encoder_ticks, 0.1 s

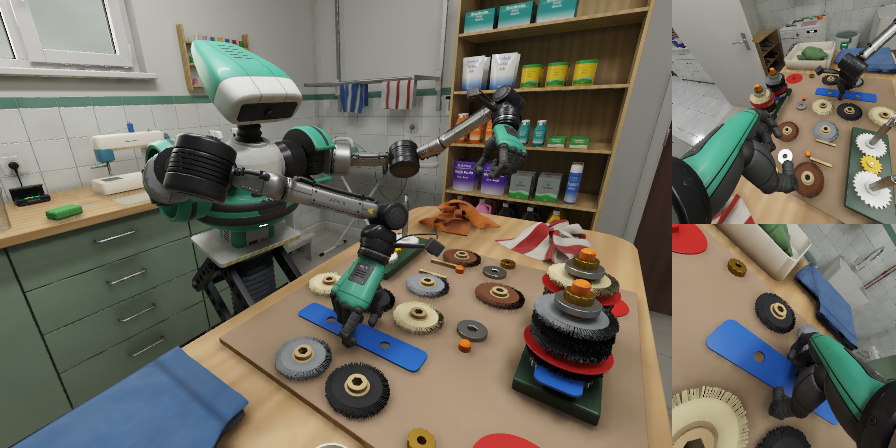R joints 116 13 -119 81 91 -99 144, 541 -108 13, -3 1 -100, 12 -99 -2, 29, tips 17 17 108, 16 79 108, 6 44 68, -10 40 60, -21 40 54. L joints 88 47 -35 60 98 -103 -17, 566 311 231, -27 -32 -91, -74 67 -1, 24, tips 17 -20 106, 17 -74 108, 6 -44 74, -10 -40 66, -21 -39 60. Torso joints 214. Base. Camera 859 -482 413, -66 66 -35, 71 70 -3
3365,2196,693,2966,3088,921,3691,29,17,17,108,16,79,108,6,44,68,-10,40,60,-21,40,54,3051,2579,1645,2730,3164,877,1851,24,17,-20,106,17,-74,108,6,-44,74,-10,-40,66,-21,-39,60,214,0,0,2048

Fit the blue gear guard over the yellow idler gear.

3368,2196,694,2966,3089,918,3690,15,17,33,102,19,61,101,6,44,65,-10,41,57,-21,39,52,3051,2580,1645,2731,3164,877,1851,24,17,-20,106,17,-74,108,6,-44,74,-10,-41,65,-21,-39,60,214,0,0,2048
